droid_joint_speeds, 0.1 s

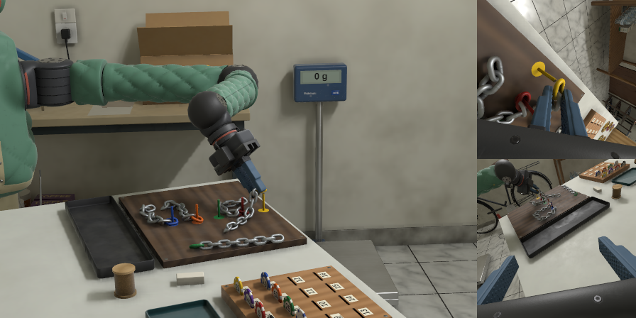R joints 50 43 -26 128 -102 65 9, 687 -109 186, 46 80 -39, 85 -53 -7, 110. L joints 89 60 -84 98 -127 77 156, 920 468 54, 59 27 -76, 69 32 65, 13. Torso joints 440. Camera 2372 -289 617, -86 42 -29, 45 89 -2

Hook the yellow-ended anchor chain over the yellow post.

[0.00, 0.00, 0.00, 0.00, 0.00, 0.00, 0.00, 0.00, -0.02, 0.01, 0.00, 0.00, -0.01, -0.01, 0.00, 1.00, 0.000]
